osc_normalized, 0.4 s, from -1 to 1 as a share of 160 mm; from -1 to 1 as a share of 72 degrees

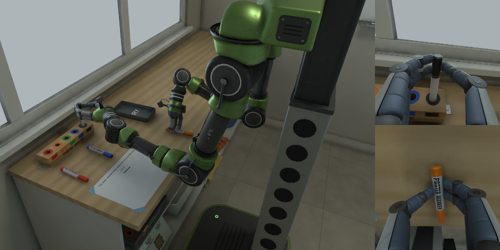R 388 -99 776, 0 0 -100, 8 -100 0, 9, tips 0 -12 143, 12 14 146, -12 14 146. L 736 84 899, 100 -3 -1, -3 -100 2, 9, tips 0 12 143, 12 -14 147, -12 -14 147. Base. Camera -69 916 1583, 30 -76 -57, -92 -39 4

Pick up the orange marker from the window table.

[0.000, 0.000, 0.000, 0.000, 0.000, 0.000, 1.00, 0.000, -0.006, 0.011, 0.000, 0.000, 0.000, 0.000, 0.000, 0.000, -0.001, 0.002, -0.105, 0.000, 0.000, 0.000, 0.85, 0.000, 0.255, 0.182, 0.000, -0.241, 0.140, 0.000, -0.242, 0.141, 0.000, 0.000, 0.000]
